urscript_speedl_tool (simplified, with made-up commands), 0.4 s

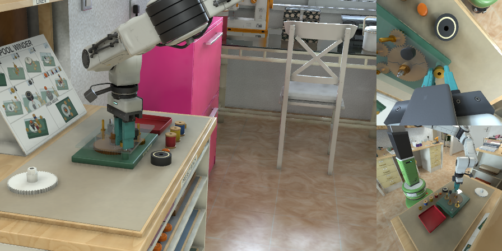R -147 477 1281, 0 100 0, 60 0 -80, 25. Base. Camera 554, 1 32 95, 100 -3 0

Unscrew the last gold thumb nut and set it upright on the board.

speedl(in_tool([-0.001, 0.000, -0.001, 0.00, -0.01, -2.09]), a=5)
rq_move(255)
set_base([0.000, 0.000, 0.000])
